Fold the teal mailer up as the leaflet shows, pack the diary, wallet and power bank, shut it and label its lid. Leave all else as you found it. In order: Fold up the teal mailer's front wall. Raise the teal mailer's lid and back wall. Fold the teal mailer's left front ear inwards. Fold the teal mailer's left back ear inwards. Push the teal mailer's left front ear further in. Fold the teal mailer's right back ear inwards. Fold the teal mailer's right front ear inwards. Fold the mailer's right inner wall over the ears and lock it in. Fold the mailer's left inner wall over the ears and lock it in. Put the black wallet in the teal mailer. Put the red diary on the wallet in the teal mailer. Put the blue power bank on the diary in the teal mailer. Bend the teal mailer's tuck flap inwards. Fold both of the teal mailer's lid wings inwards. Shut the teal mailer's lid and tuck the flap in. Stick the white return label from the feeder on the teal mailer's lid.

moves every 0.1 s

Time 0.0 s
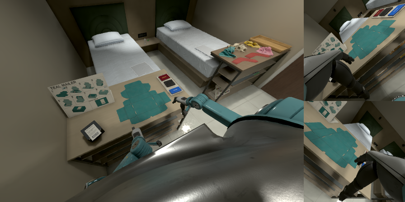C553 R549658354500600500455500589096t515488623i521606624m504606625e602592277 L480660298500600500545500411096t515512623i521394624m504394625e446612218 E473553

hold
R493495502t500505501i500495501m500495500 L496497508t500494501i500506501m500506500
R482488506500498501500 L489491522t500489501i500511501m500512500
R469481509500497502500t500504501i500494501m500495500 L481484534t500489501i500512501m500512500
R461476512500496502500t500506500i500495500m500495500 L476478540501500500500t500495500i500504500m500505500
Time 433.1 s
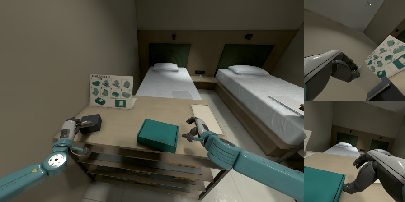C534 R545603341464578551548469582068t515506624i521588625m504588625e614581259 L397605352476550583514587452000t515459624i521449625m504449625e373578243 E504534

L501473495e489477502
L501484498
hold
L500499500
hold
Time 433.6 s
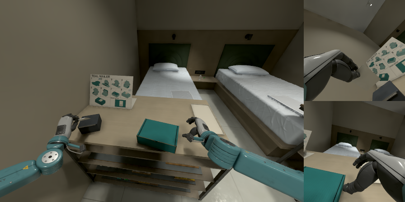C534 R545602341464578551548469582068t515506624i521588625m504588625e614581260 L397597351476550583514587452000t515459624i521449625m504449625e370571244 E504534

hold
R499500506t500505500i500495500m500495500 L515500500501502500500t501485494
R498500512 L531499499501504500500
R498500514t500505500i500495500m500495500 L545499498501506500500
R499500511t500504500i500495500m500495500 L552500498502508500500
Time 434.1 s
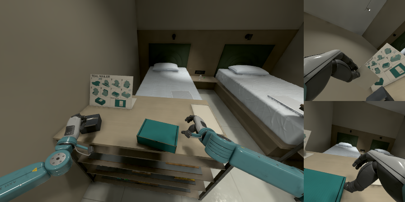C534 R544602345464578551548469582057t515511624i521583625m504583625e612581262 L411597350482549585511587452000t515459624i521449625m504449625e373578244 E504534

R499500506t500504500i500495500m500495500 L555499498502509500500e518527509
Rt500504500i501495500m500495500 L555499498502509500500e520525511
Rt500504500i501495500m500495500 L555499498502509500500e522526511
R500501500t500504500i500495500m500495500 L555500497502509500500e525526511
Rt500504500i500495500m500495500 L555500497502509500500e526524512
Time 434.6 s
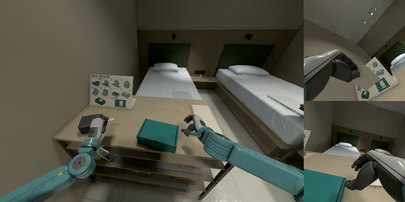C534 R544602346464578551548469582043t515517624i521575625m504575625e612582263 L441596349495545589503589455000t515459624i521449625m504449625e384593250 E504534

Rt500504500i500495500m500495500 L555499498502509500500e528522513
Rt500504500i500495500m500495500 L555499498502508500500e530521514
Rt500504500i500495500m500495500 L555499498502508500500e531519514
Rt500505500i500495500m500495500 L555500498502509500500e531517514
Rt500505500i500495500m500495500 L555500498502509500500e532515514
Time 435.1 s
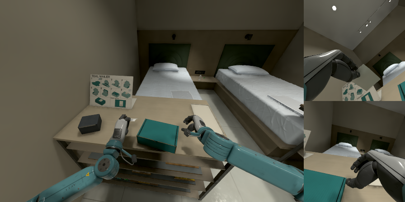C534 R544603346464578551548469582031t515522625i521568625m504568625e612582263 L468596348507542590497591458000t515459624i521449625m504449625e400604257 E504534

Rt500505500i500495500m500495500 L554499498502509500500e533513514
Rt500505500i500495500m500495500 L555499498502509500500e534511514
Rt500505500i500495500m500495500 L555499498502509499500e534508514
Rt500505500i500494500m500495500 L555499499502509499500e535506514
Rt500505500i500494500m500495500 L554501499501508500500e535504513
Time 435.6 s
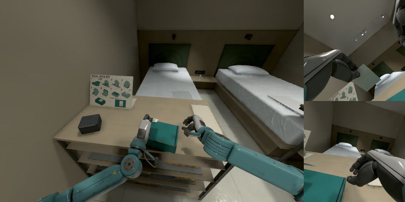C534 R544603346464578551548469582013t515530625i521559626m504559625e612582263 L500595347522538590491592463000t515459624i521449625m504449625e419609264 E504534

Rt500505500i500494500m500495500 L550505500501508500500
Rt500505500i500494500m500495500 L534513505501505500500
R500500500t500505500i500494500m500495500 L517521509
Rt500505500m500495500 L505516507500501500500
Rt499506500
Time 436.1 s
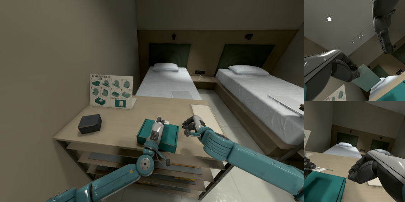C534 R544603346464578551548469582000t516538625i521551626m504551626e612582262 L513602350528537588489593464000t515459624i521449625m504449625e430610268 E504534

Rt499506500
Rt500505499i499497499m500498499
Rt501510496i499493497m500497498 Lt500485494i499512495
Rt501508497i499494498
Rt501504498i500497498m500499499
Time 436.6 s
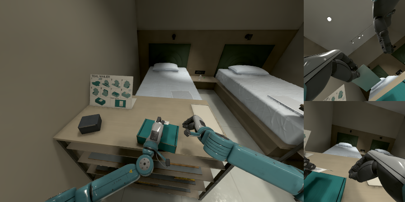C534 R544603346464578551548469582000t515542624i521551626m504549625e612582262 L513602350528538588489593464000t515459624i522449625m504449625e430610268 E504534

Rt501503499i500497499m500501500
Rt501503499m500500501
Rm500500501
Rt501504499i500500499m500499500
Rt501503499
hold
Ri500501500
hold
hold
hold
hold
Rt500503499
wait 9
Ri501502500
Rt501503498
hold
Rt501504499
hold
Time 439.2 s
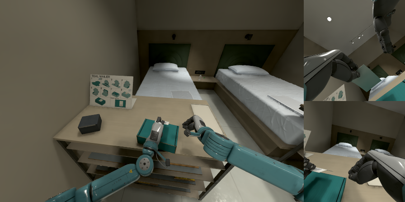C534 R544603346464578551548469582000t514539624i522548625m504549625e612582262 L513602350528538588489593464000t515459624i522449625m504449625e430610268 E504534

L500506501
L501514503
L501518503i498513494
L500515502
L500512501
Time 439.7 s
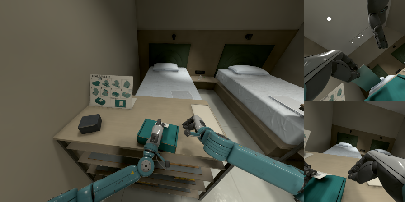C534 R544603346464578551548469582000t514539624i522548625m504549625e612582262 L513608351528537588488593464000t515460624i523450625m504449625e431610267 E504534

L500511501
Ri500502500 L500510500
Ri500502500 L500510499
L500509498
Rt500503499 L499509497
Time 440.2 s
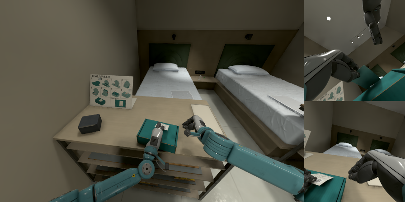C534 R544603346464578551548469582000t514539624i521548625m504549625e612582262 L513613351528538588488593464000t515460624i524450625m504449625e432611267 E504534

L499509496
L498509496
L498508495
L498508495
L499509495t501484493i496512494m501507496
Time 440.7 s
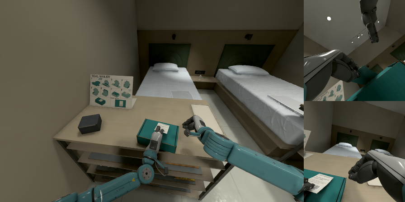C534 R544603346464578551548469582000t514539624i521548625m504549625e612582262 L512618348528537588489593464000t515460624i524450625m504449625e431611265 E504534

L499509496
L499509496
L499509497t502484494i499511495m501506497
L499507498
hold
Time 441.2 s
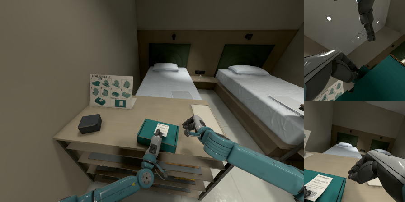C534 R544603346464578551548469582000t514539624i521548625m504549625e612582262 L512622346528538588489593464000t514460624i520450624m504449625e431612264 E504534

hold
R498501501
R489508507
R479516514
R470522519
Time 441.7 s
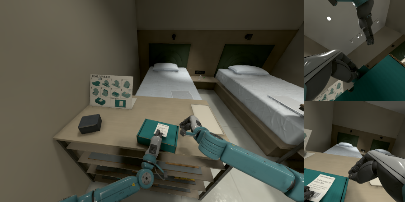C534 R540606349463578551547469582000t514539624i521548625m504549625e607585265 L512622346528538588489593464000t514460624i520450625m505449625e431612264 E504534

R466525521e467515518
R469523518e470512516
R475519514e476510511
R480517510e479509507
R482516508e481508505
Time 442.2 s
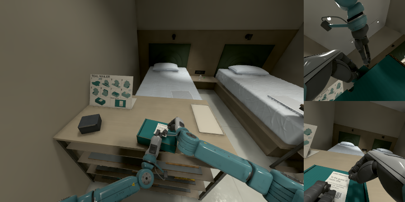C534 R526616357464578551547469582000t514539624i521548625m504549625e592591272 L512622346528538588489593464000t514460624i520450625m505449625e431612264 E504534

R486515506e485506503 Lt503483494i500510496
R490514504
R495511502
R498510500500499500500 Li498512494
R499506500
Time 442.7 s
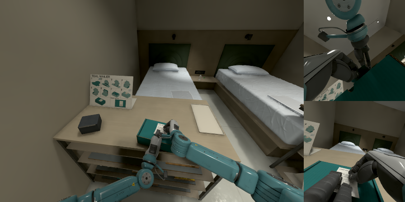C534 R521623360463578551547468582000t514539624i521548625m504549625e587594273 L512622346528538588489593464000t515459624i521450625m505449625e431612264 E504534

R500504500500500500500t501508497i500498499m500499499
R500504500t503520492i499491495m501495497 Li500511495m500506497
Rt504530485i498484490m501492495
Ri498485491
Ri498484491m500492496
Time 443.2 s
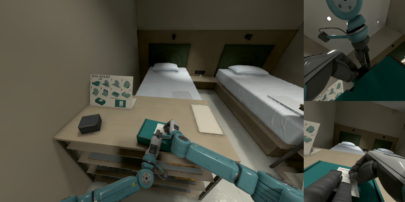C534 R521624360463578551547468582000t513543623i521548624m505549624e587594273 L512622346528538588489593464000t515459624i520450625m505449625e431612264 E504534

R500505500
R500506500
R500507500t506527487i499481490
hold
R500508500t505523489i499484492m500493497
Rt503515493i499490495m499496499
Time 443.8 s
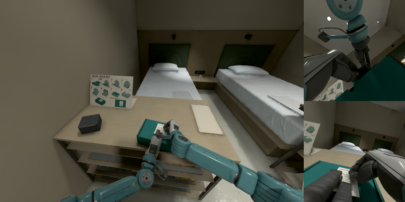C534 R520624360463577552547467582000t513544623i521549625m505549623e586594273 L512622347528537588489593464000t515459624i520450625m505449625e431612264 E504534

Rt502507496i500495498m499499500
Rt501499500i501500501m499502502
Rt501498500i500501501
Rm499502502
Lt503488496i500508497m500505498
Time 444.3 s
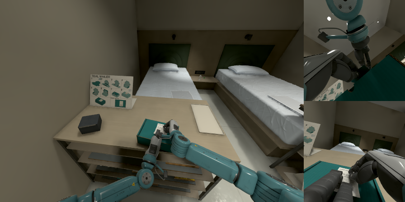C534 R520624360463577552547467582000t514541623i522551626m504549623e586594273 L512622347528537588489593464000t515459624i520450625m505449625e431612264 E504534

Lt501496499i500503499m500502499
Lt500501500i500499500m500499500
Rt500501500i500499499 Lt500501500
Rt500502500 Lt500502500i499498500m500498500
Rm500501502 Lt500502500i500498500m500497500
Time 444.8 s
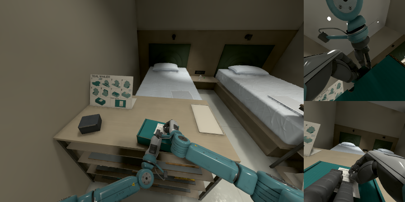C534 R520624360463577552547467582000t514541623i522551625m504549623e586594273 L512622346528537588489593464000t515462624i520447625m505447625e431612264 E504534

Lt500506500i500493500m500493500
Ri499498500 Lt500509500i500492500m500492500
Lt501509500i500493500
Lt501507500
hold
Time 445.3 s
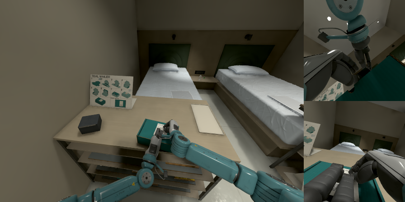C534 R520624360463577552547467582000t514541623i522550626m504549623e586594273 L512622347528537588489593464015t515469624i521439625m505438625e431612264 E504534

Ri500498499 L500501500
L500501500t500505501
L500500500
hold
L501500501
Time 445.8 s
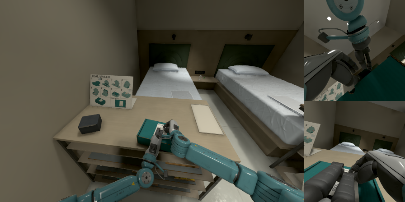C534 R520624360463577552547467582000t514541623i522550625m504549623e586594273 L512621347528538588489593464018t515471624i521438625m505438626e431612264 E504534

L501499501
L500498501
Rm500501501 L500498501t501501500
Lt501499500
Rt500502499 Lt501498500
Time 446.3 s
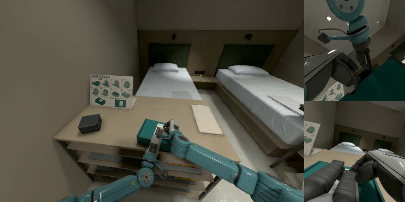C534 R520624360463577552547467582000t514541623i522550625m504549623e586594273 L512621347528538588488593464020t515473625i521438625m505438626e431612264 E504534

Rm500500502 L499499498t501498500
L498499495t501498500
Ri499498499 L498499492t501497500
Rt500503500 L498499490t500496499
L497499490t500496499
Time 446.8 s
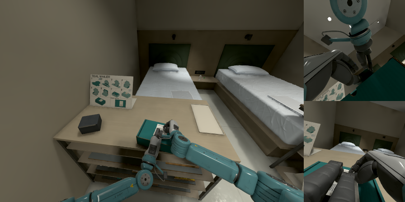C534 R520624360463577551547468582000t514540624i521550625m504545622e586594273 L511620344528537589489593464018t516472625i521438625m505438626e430612263 E504534

Rm500504503 L497499490t500496499e494501496
Rt500504499i500498500 L497498489e493501496
Rm499506504 L497497487t499495499e493501494
Rt500503498i500497499 L496496487t499497499
R502508501 L496493489t499500500
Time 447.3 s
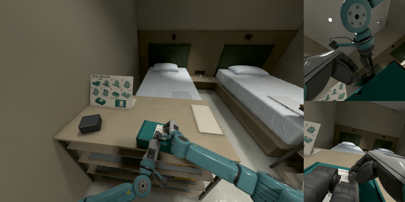C534 R520624360463577551547468582000t515540624i522549625m504545622e586594273 L509618338528538588489593464014t515467624i521438625m505438626e426613260 E504534

L496489489t500501500
R502509500t500503499 L497487489
L498492493
hold
hold
hold
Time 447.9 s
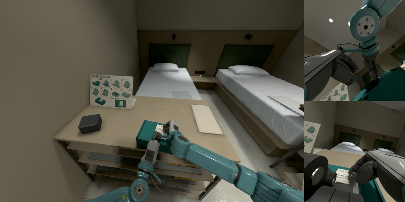C534 R520624360463577552547468582000t515540623i522549625m504545622e586594273 L508614335528537588489593464015t515469624i521438625m505438626e423613257 E504534

hold
hold
L501500502
hold
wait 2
L498500504495500498500t500496500i501503500m500505499
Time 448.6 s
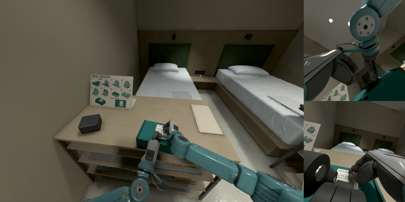C534 R520624360463577552547468582000t515540623i522549625m504545622e586594273 L508614335528538588489593464015t515468624i521439625m505438625e423613258 E504534

L495498506490502497500m500505499
L492496507485503495500t500496500i500504500m500505500
L492495508483504494500t500496500i500504500m500504500
L492495508482504494500t500496500i500504500m499504500e487493509
L491495509482504494500t500496500i500504500m499504500e485491514
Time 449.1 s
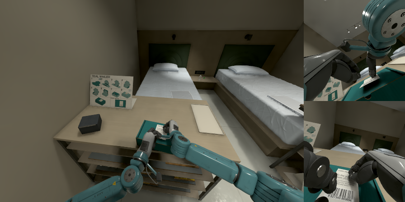C534 R520624360463577552547468582000t515540623i522549625m504545622e586594273 L504612338537558573494580440001t515462624i521445625m504446625e418611259 E504534

L491495509482504494500t500496500i500504500m500504500e485489516
L492496509482504494500t500496500i500504500
L492496509482504494500t500499500i500501500m500501500
L492497509481504494500t500493497i499505498m500503499
L492497509481504494500t501486495i499509496m500505498
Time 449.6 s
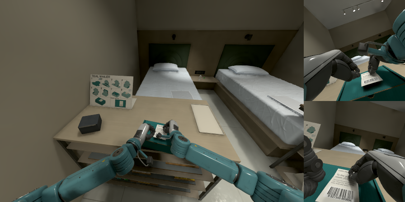C534 R520624360463577552547468582000t515540623i522549625m504545622e586594273 L500610341549573548497557418000t515458624i521448625m504450625e411604267 E504534

L492497511482504494500t501486495i499509496
L496500516482504494500t501495499i500504499m500501500
L500503524483504495500t501499500i500501500m500500501
L509509535487503496500e510483528
L518514542493501497500i500503499m500500499e523488527
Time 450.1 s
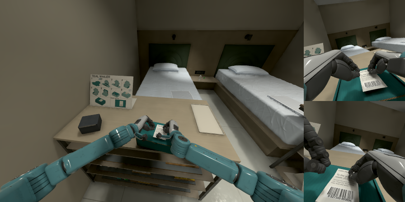C534 R520624360463577552547468582000t515540623i522549625m504545622e587594273 L501612353558578524495533406000t515458624i521448626m504451625e409595279 E504534

L521517542497500499500t500497499e530494523
L520516535
L515515524
L511513513
L507513507
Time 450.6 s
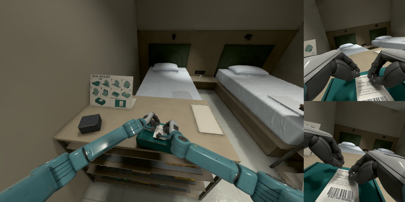C534 R520624360463577552547468582000t515540623i522549625m504545622e586594273 L509619366558578523495531405000t515458624i522448625m504450624e421593287 E504534

L507513504
L506513503
L506512503
L503509502
hold
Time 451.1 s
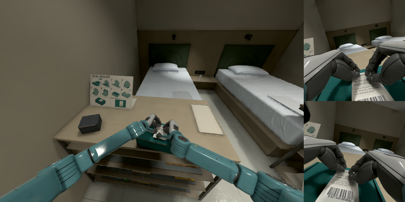C534 R520624360463577552547468582000t515540623i522549625m504546622e586594273 L512623367559578523495532405000t515458624i522448625m504451624e426595287 E504534

hold
hold
hold
hold
L501505500
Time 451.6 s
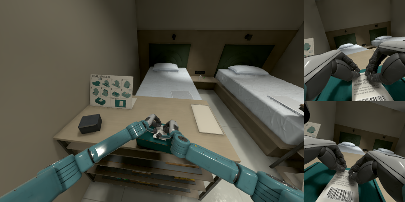C534 R520624360463577552547468582000t515540623i522549625m504546622e586594273 L512623367559578523495532405000t515458624i522448625m504451624e426595287 E504534

L500505498
L499505493
L498505489
L497506488
L497505488
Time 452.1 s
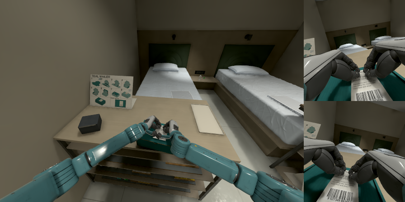C534 R520624360463577552547468582000t515540623i522549625m504546622e586594273 L511623363559577524495532405000t515458624i522448625m504448625e424597285 E504534

L497505488
L497505488t501497499i499503499
L498505487
L498505487
L498505487
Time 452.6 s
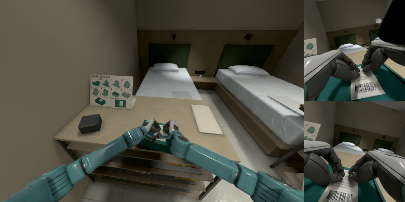C534 R520624360463577552547468582000t515540623i522549625m504546622e586594273 L510623357559577524495532405000t515458624i521448626m504448625e421599281 E504534

L498505488i500503499
L499505488
L499505487
L499505487
L500504487
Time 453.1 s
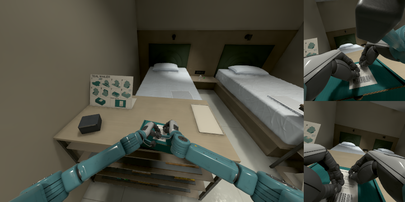C534 R520624360463577552547468582000t515540623i522549625m504546622e586594273 L509624350559578523495532405000t515458624i521448626m504448625e419602277 E504534

L500504488
L501504488
L501504488
L501505487
L501504487
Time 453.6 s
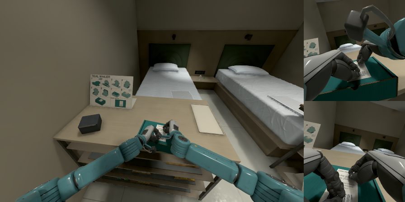C534 R520624360463577552547468582000t515540623i522549625m504545622e586594273 L509624344558578524496532405000t515458624i521448626m504448625e418604273 E504534

L502504490
L501504495
hold
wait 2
R502503501 L500498499
R503497501 L500492497500500500500
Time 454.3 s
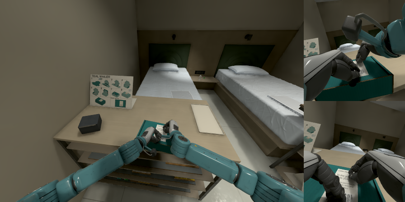C534 R520623360463578551547468582000t515540623i522549625m504546622e586594273 L509624341558578523495532405000t515458624i521448626m504449625e417605271 E504534

R505491501 L497489488502499499500
R508485499 L494492478503498499500
R516480494 L493498471505496499500
R525477490e528487494 L494505471507495498500e496513466
R532473488 L498515478507495498500
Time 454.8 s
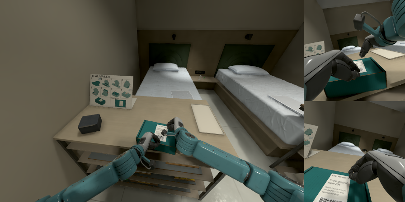C534 R527615358463578551547468582000t514540623i522549625m504550625e594591272 L507621331559575532501538408000t515458624i521448626m504450625e414609260 E504534

R534470488 L501522487507496498500
R535470488m500499499 L503526494506496498500
R533472488 L504525497505496498500
R527477490e526481489 L503516498503497499500
R520483493
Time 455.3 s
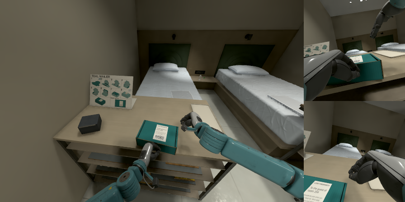C534 R544601351463578551547468582000t514540623i522549625m504549625e610581265 L508632327558569543508547412000t515458624i521448625m504450625e420615246 E504534

R510491497m501500500 Lt500497499
hold
hold
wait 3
L499500499
hold
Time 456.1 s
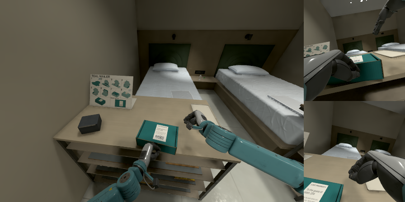C534 R546598350463578551547468582000t514540623i522549625m505550625e612579264 L508632327558569543508547412000t515458624i521448625m504450625e420615246 E504534

Lt501497499
hold
hold
L502501506501500500500
L504502512
L505502514
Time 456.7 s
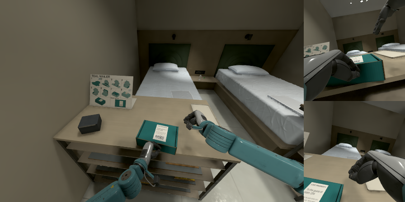C534 R546598350463578551547468582000t514540623i522549625m505550625e612579264 L509632330558569544509548413000t515458624i521448625m504450625e421615247 E504534

Rt501503499 L504502513
L503501513
L504501513e503497512
L504500513
L503500513
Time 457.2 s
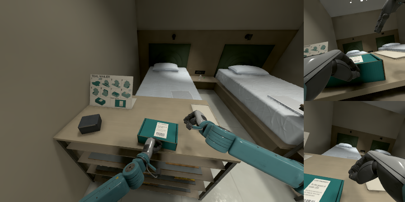C534 R546598350463578551547468582000t514540623i522550625m505550625e612579264 L511633337558569544509548413000t515458624i521448625m504451624e424615253 E504534

L503500512
L503500511
L502500508
hold
hold
Rt501503500
